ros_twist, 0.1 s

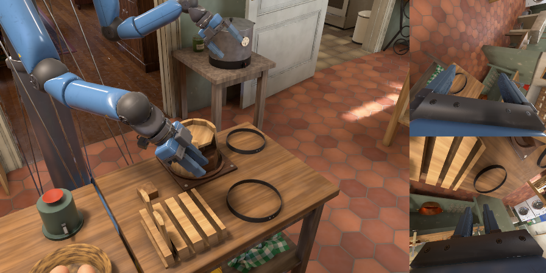R 655 -296 193, 62 21 -75, -14 98 15, 26. L 556 299 284, 70 13 -71, 71 -5 70, 94. Base. Camera 891 -902 743, -28 77 -58, 94 34 -1

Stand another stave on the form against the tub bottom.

right_twist: {linear: {x: 0.000, y: 0.000, z: 0.000}, angular: {x: 0.00, y: 0.00, z: 0.00}}
right_gripper: {position: 0.026}
left_twist: {linear: {x: 0.000, y: 0.000, z: 0.000}, angular: {x: 0.00, y: 0.00, z: 0.00}}
left_gripper: {position: 0.094}
cmd_vel: {linear: {x: 0.075, y: 0.165}, angular: {z: -0.33}}
